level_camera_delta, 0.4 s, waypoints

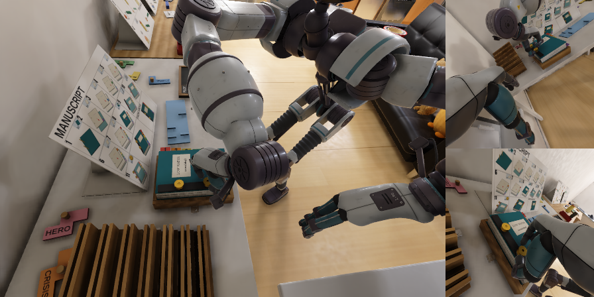R -1 532 308, -2 100 3, -64 -4 77, 17, tips 24 32 133, 25 84 135, 9 55 93. L 299 458 174, 0 100 0, 99 0 12, 119, tips 22 14 152, 30 -130 154, 6 -130 154. Base. Camera 614, 6 77 64, 100 -8 0

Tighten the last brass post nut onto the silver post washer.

R497498498499398501499t500500500i500501499m500500500 L500500500500500500500 B500500500
